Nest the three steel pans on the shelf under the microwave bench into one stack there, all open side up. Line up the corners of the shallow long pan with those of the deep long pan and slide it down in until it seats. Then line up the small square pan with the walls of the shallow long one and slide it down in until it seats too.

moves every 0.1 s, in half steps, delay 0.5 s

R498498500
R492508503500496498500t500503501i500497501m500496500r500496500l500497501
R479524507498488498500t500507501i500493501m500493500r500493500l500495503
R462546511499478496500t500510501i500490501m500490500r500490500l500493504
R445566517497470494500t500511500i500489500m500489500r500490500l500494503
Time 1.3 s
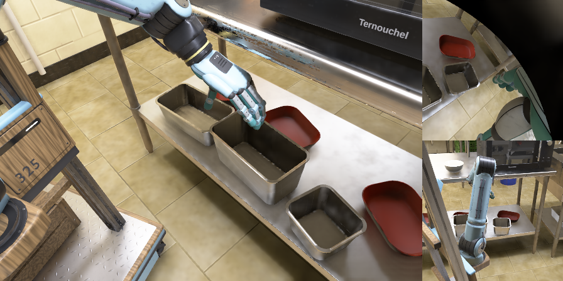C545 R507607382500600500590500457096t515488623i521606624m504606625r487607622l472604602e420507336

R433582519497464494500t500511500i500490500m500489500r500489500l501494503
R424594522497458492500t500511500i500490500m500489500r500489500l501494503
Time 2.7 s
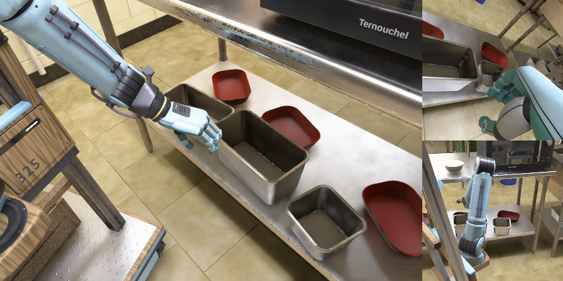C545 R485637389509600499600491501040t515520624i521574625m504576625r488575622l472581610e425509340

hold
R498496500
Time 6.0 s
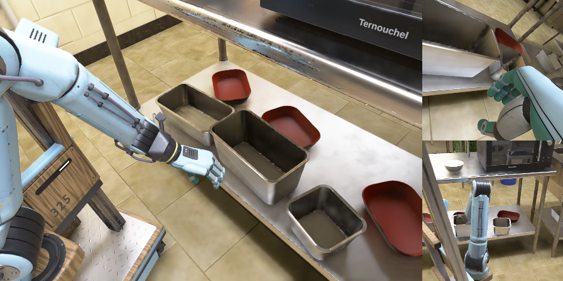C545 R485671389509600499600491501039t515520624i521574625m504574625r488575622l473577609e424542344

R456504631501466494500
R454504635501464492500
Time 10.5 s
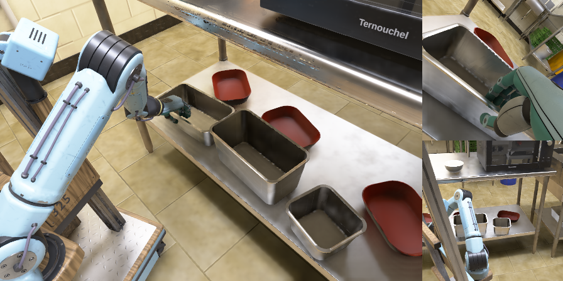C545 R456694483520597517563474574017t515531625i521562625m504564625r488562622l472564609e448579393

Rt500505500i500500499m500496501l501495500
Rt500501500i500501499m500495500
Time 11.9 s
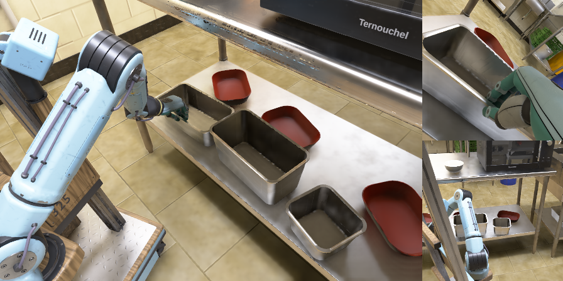C545 R455694483520597517563474574000t516542624i522554626m505553625r488551622l473550609e448579393

R495464495526484471500
R495450495526482469500i497473487
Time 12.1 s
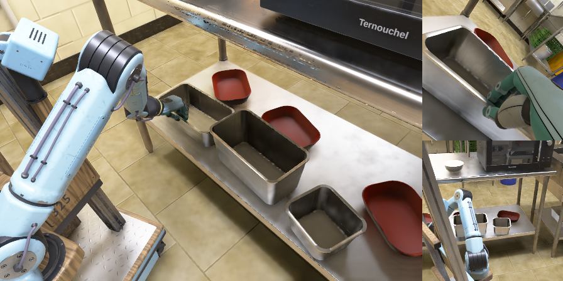C545 R456693483520596518562473574000t516542624i521554626m505553625r488551621l473550609e448578392

R492430497524486473500
R496406497517490480500e485454464
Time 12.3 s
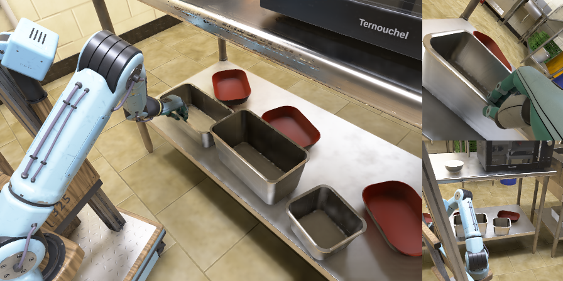C545 R456692483523595521560469574000t516542624i521555626m505553625r488550621l473549609e448578392

R496400499
R498410498
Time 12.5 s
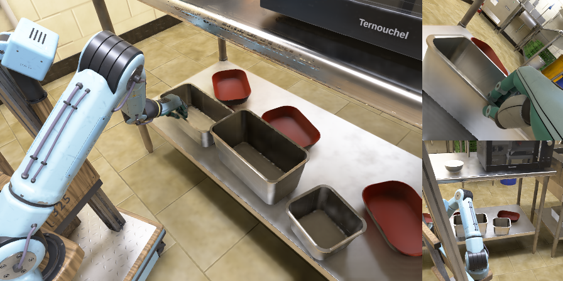C545 R456690483529592528554460574000t516542624i522555627m505553625r488550621l473549609e450579391

R498434500t502535480i497473486
hold
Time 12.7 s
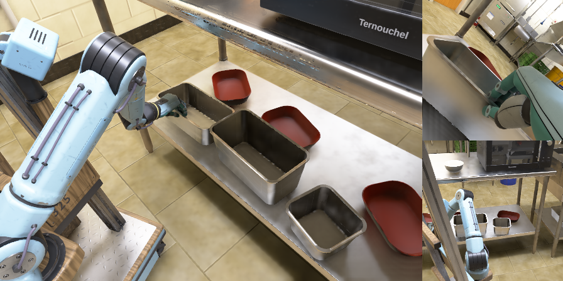C545 R456686483535587535547451574000t517542624i522555627m505553625r488551622l473549609e449578390

R500480500502500498500
hold
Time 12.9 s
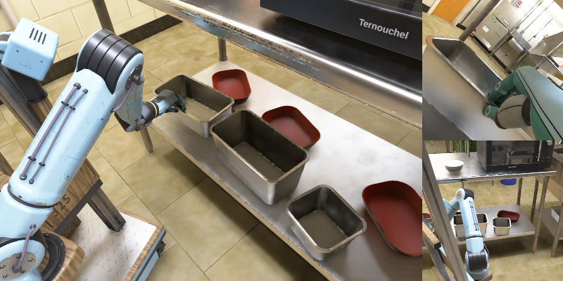C545 R455679483538583540543446572000t517542624i522555627m505553625r488551622l473549609e448573387

hold
R498496500
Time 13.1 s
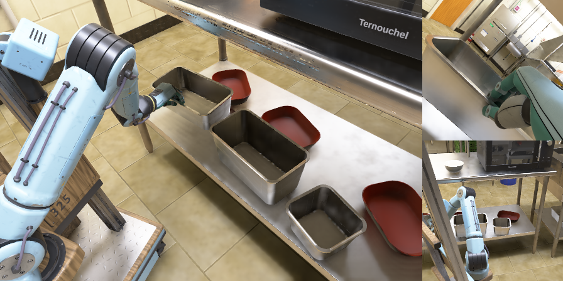C545 R455672483539583541542445572000t517542624i522555627m505553625r488551622l473549609e445569384

R499494496
R498482482502492498500
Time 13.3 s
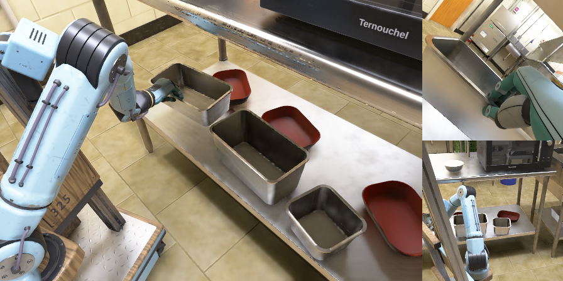C545 R455669483538583541542445572000t517542624i522555626m505553625r488551622l473549609e444568383

R499464464500484498500
R500442437498474498500
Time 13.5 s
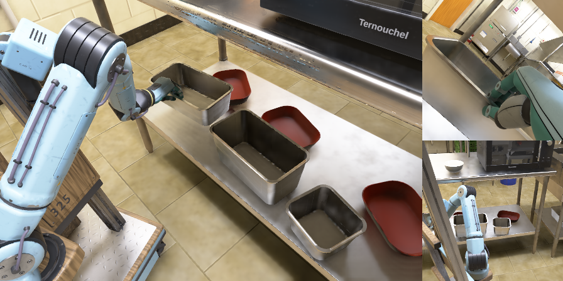C545 R456669483538583541542445572000t517542624i522555626m505553625r488551622l473549609e444567383

R505422420498468500500
R517414403498466500500
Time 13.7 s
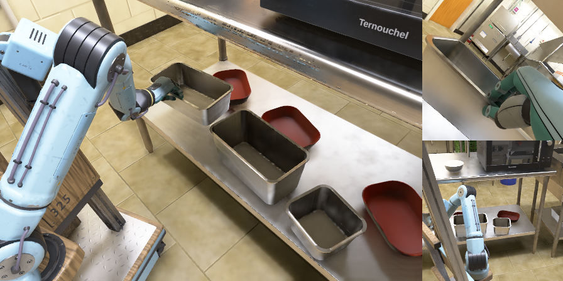C545 R456669483538583541542445572000t517542624i522555626m505553625r488551622l473549609e444567383

R532412395498470500500e476432346
R552418394498480500500t501535481i497472486m499493496r500496498l502499499e477444352
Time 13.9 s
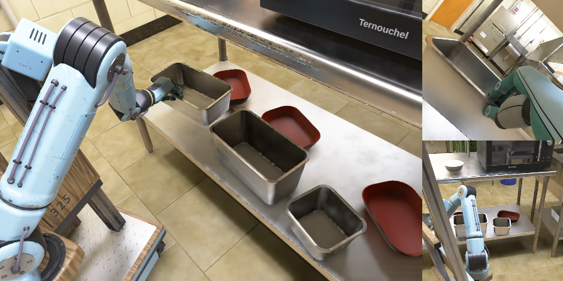C545 R456668482538583542540445573000t517542624i522555626m505553625r488551622l473549609e445565380

R570424400
R589434409502502500500
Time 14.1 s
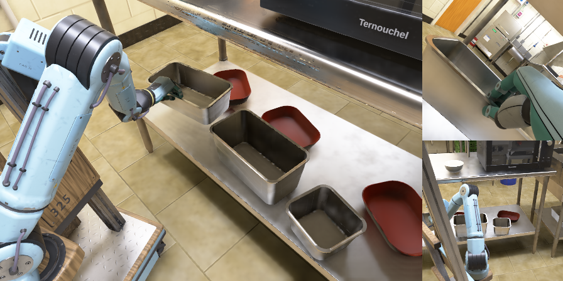C545 R456663477535583544535445576000t517542624i522555626m505553625r488551622l473549609e443559371

R604444419504512501500i497472485r501495498l500500499
R614454428504522501500
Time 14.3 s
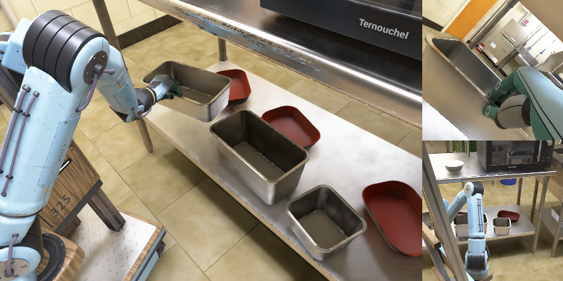C545 R457656469530583546528446580000t517542624i522555626m505553625r488551622l473549609e441553359

R620462433506528501500
R622472431506532501500r501494497l500501501
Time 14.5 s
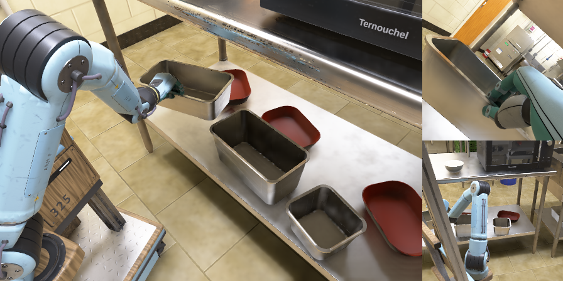C545 R461650461527584547523447582000t516542624i521555626m504553625r488552622l474549609e439549347

R619484425506534499500
R608502415504534499500
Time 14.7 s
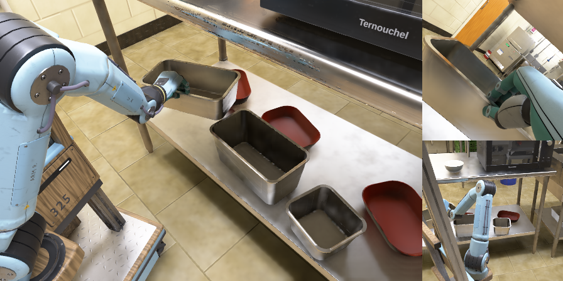C545 R468645454527584547524447581000t516542624i521555626m503553625r487552622l474549609e438547339

R593518407503534496500
R573536403499530496500
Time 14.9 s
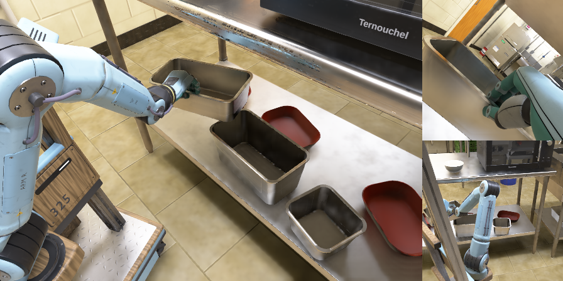C545 R478642448529584546529447579000t516542624i521555626m503553625r488552622l474550608e437547335

R555544406499526496500
R537542422499520496500
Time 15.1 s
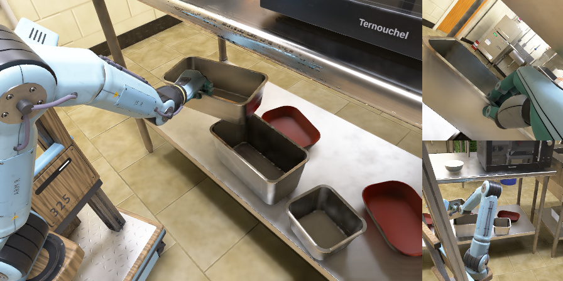C545 R488640442533584544536446576000t516542624i521555626m503553625r488552622l473551609e437547333

R522536440498514498500t501535481i497472485l499499500
R511520465
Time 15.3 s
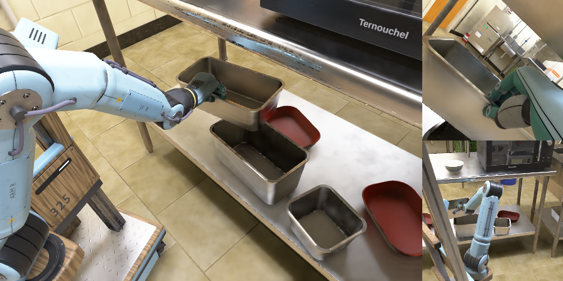C545 R497640435537583541543445572000t516542624i521555626m503553625r488552622l474551609e437547331

R502508482
R499500494
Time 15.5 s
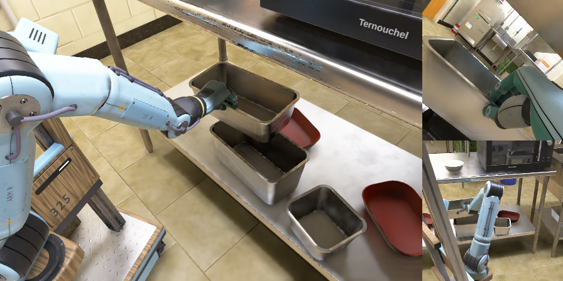C545 R504644427541583537549446568000t516542624i521555626m503553625r488552622l474551609e438547330

hold
hold
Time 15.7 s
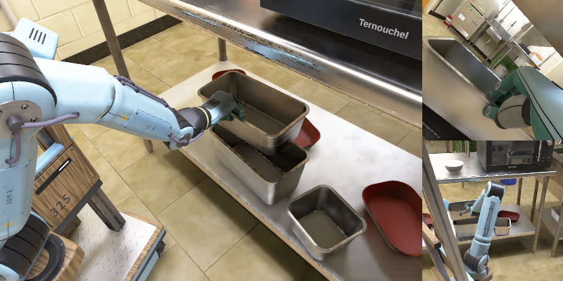C545 R507648421543583535552446565000t516542624i521555626m503553625r488552622l474551609e439548329

R498512498503508496500
R497528496504512497500
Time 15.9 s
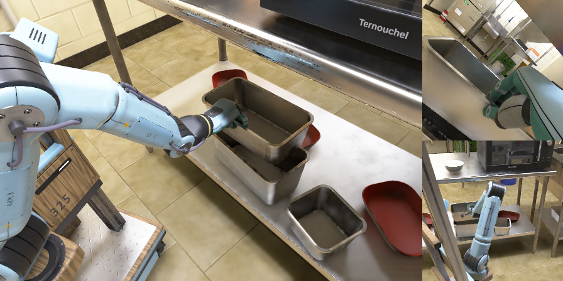C545 R508650418544584533554446565000t516542624i521555626m503553625r488552622l473550609e440548329

R497552496504512497500
R497566496503510496500
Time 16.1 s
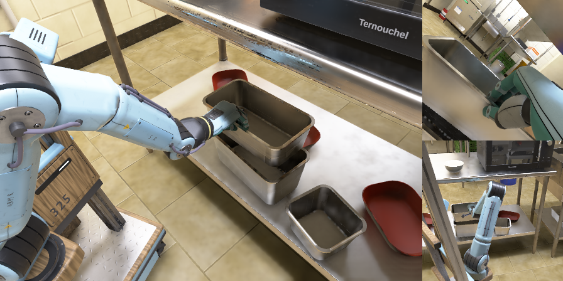C545 R508650417544584533554446565000t516542624i521555626m503553625r488552622l473550609e440548329

R498578498
R496578499
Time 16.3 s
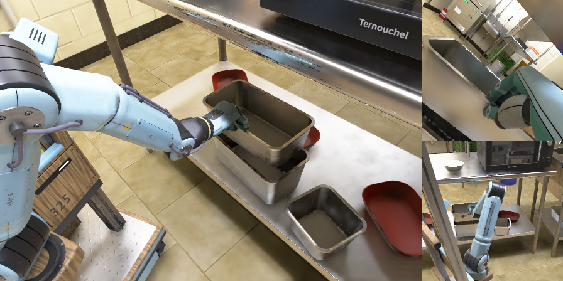C545 R508650417544584533554446565000t516542624i521555626m503553625r488552622l473550609e440548329

R498568500e570558503
R498556500t501534481i497471484l500499500e559550500
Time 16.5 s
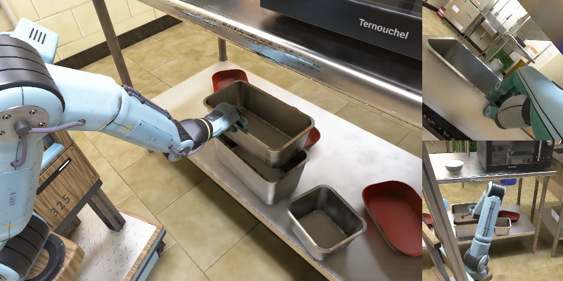C545 R508653417545583532556445562000t515542624i521555626m503553625r488552622l473550609e443550331

R498544500
R498534500
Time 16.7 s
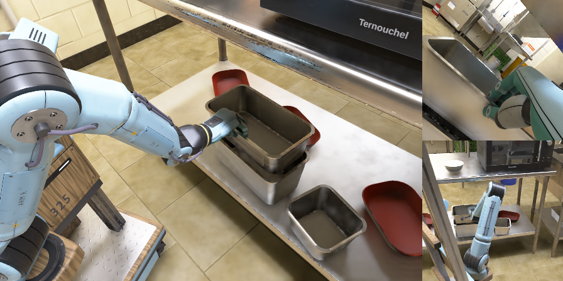C545 R508659417546583531558445560000t515542624i521555626m503553625r488552622l473550609e449554332

R498524500
R498514500
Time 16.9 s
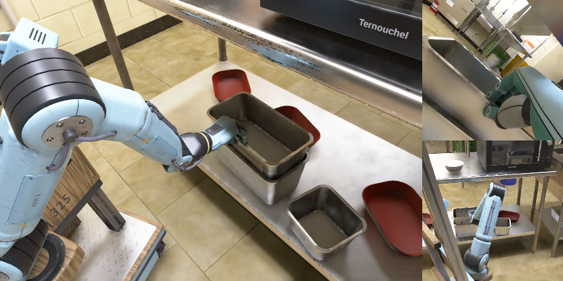C545 R508666417547583531558445560000t515542624i521555626m503553625r488553622l473550609e455559333

hold
hold
